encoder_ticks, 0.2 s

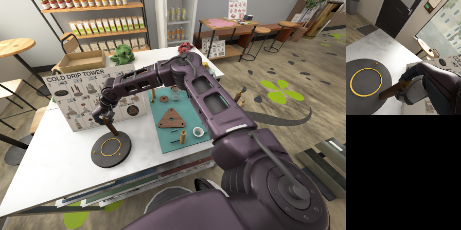R joints 95 15 -109 84 95 -37 3, 530 91 957, 0 -1 -100, 42 91 -1, 18, tips 12 24 104, 20 56 105, 5 54 105, -8 33 53, -18 32 48. Torso joints 681. Base. Head -28 52. Camera 118 -37 1396, 55 -29 -78, -46 -89 0
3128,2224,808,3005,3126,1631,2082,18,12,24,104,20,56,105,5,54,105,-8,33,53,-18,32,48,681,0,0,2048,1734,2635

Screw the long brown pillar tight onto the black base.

3169,2211,764,3087,2868,1602,2547,3,14,38,100,19,47,103,5,47,102,-8,33,52,-17,34,46,680,0,0,2048,1735,2635
